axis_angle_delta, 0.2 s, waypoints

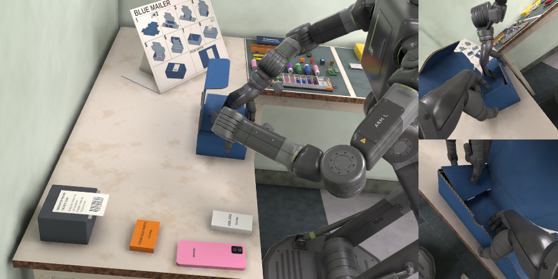R 413 -63 840, -8 -3 -100, 94 33 -9, 56, tips 16 13 124, 20 88 124, 4 80 125, -12 79 121, -27 81 109. L 449 95 886, 2 -34 -94, -4 94 -34, 32, tips 15 -13 125, 15 -77 126, 6 -44 74, -10 -40 66, -21 -39 59. Base. Camera 496 1343 1694, 0 -84 -55, -99 -6 9

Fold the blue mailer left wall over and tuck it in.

right position: -0.6 -0.1 -1.5; rotation: -0.42 0.90 0.11 3.3; gripper: 5.4; thumb: 0.0 0.1 0.0; index: 0.2 -0.2 0.1; middle: 0.0 0.0 0.0; ring: 0.0 0.0 0.0; little: 0.0 0.0 0.0
left position: -0.1 0.1 -0.6; rotation: -0.35 0.87 0.35 0.3; gripper: 3.3; thumb: 0.0 0.0 0.0; index: 0.0 -0.1 0.0; middle: 0.0 0.0 0.0; ring: 0.0 0.0 0.0; little: 0.0 0.0 0.0
base: 0.0 0.0 0.0
